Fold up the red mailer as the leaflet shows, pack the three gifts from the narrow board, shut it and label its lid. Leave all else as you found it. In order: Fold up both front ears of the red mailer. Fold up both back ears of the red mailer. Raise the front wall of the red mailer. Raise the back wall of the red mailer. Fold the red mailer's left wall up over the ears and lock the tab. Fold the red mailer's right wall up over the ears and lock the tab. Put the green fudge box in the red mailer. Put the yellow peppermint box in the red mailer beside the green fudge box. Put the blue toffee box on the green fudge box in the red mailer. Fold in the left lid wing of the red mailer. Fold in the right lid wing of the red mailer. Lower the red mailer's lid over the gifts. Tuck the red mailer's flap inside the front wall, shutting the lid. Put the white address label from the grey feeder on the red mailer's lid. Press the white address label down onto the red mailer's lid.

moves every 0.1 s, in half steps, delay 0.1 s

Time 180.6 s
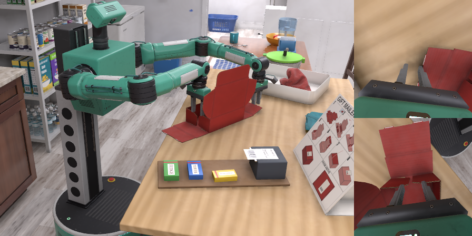C525 R530694676500600500433500574048e471639603 L609707738497600498424496435028e540647800

L465440467476502527514
L465462470476500527500
L467474471476500527508
L470482474478500528500
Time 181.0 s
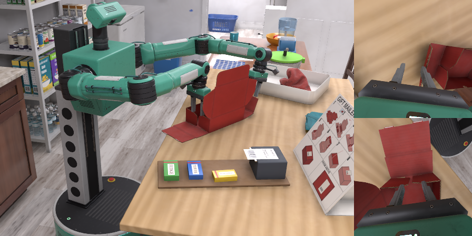C525 R530694676500600500433500575048e471639603 L602695732479596482426472438043e540646799

L473488476478500528509
L474494478476500527500
L473500476476500527508
L473506476478500526500e504528488
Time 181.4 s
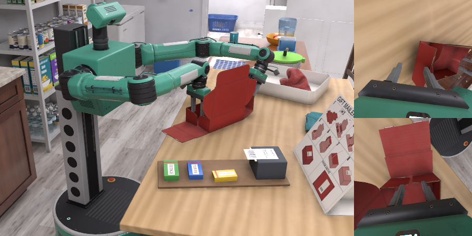C525 R530694676500600500433500575048e471639603 L597692727461586467434449445060e541650798

L471512475478500526505e503530490
L470518474478500526500e504534488
L468522473479500527500
L468522473479500527500
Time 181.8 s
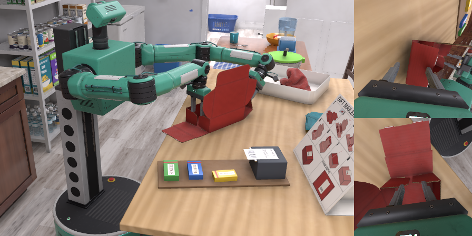C525 R530694676500600500433500575048e471638603 L591694722446570454446429455072e542657797

L470520474480498525486
L473504476486498517500
L474488478495500506487
L470482474502502494500
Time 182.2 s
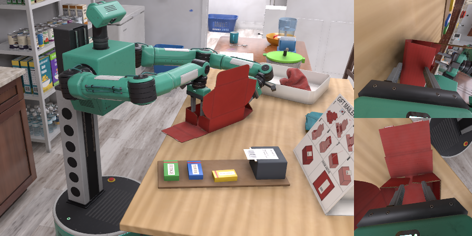C525 R529694676500600500433500574048e471638603 L586698718436553445460415466059e541664796

L465488470509502485500
L468492473514500478500
R497526498500500500497 L473496476516500472500
L476502476516500472500
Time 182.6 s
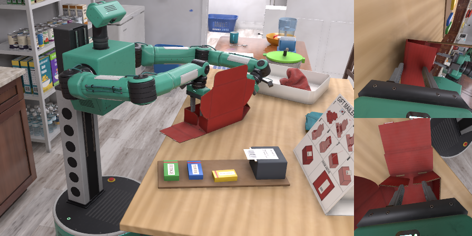C525 R529694677500600500433500574049e471639603 L581693714441562448452422461052e541660800

L476506476516500472500e497472513
L476510476515498471500e497474513
L476512476513498470500e496476512
Re503510502 L477516477513498470500
